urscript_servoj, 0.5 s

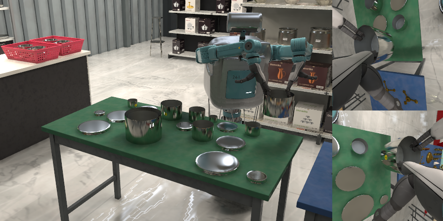R joints 114 14 -82 53 82 -87 -53, 675 -160 271, 32 -56 -76, 21 83 -52, 96, tips 15 -37 106, 21 131 107, 4 132 107. L joints 113 7 -78 47 77 -88 -52, 676 121 270, 33 56 -76, -21 83 52, 96, tips 15 37 106, 21 -131 106, 4 -132 107. Torso joints 231. Base. Camera 2203 -793 803, -92 14 -36, 15 99 -1
servoj([1.9946, 0.2469, -1.4353, 0.9164, 1.4253, -1.5115, -0.9178]) # right
rq_move(0) # right
set_thumb([0.015, -0.037, 0.106]) # right
set_index([0.021, 0.131, 0.107]) # right
set_middle([0.004, 0.132, 0.107]) # right
servoj([1.9701, 0.1249, -1.3657, 0.8181, 1.3488, -1.5371, -0.9071]) # left
rq_move(0) # left
set_thumb([0.015, 0.037, 0.106]) # left
set_index([0.021, -0.131, 0.106]) # left
set_middle([0.004, -0.132, 0.107]) # left
set_torso([0.231])
set_base([0.000, 0.000, 0.0000])

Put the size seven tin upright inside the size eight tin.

servoj([1.9955, 0.2580, -1.4397, 0.9201, 1.4169, -1.5160, -0.9175]) # right
set_index([0.021, 0.123, 0.111]) # right
set_middle([0.004, 0.123, 0.112]) # right
servoj([1.9735, 0.1177, -1.3730, 0.8021, 1.3380, -1.5423, -0.9083]) # left
set_index([0.021, -0.123, 0.111]) # left
set_middle([0.004, -0.122, 0.112]) # left
set_base([0.002, -0.007, -0.0247])
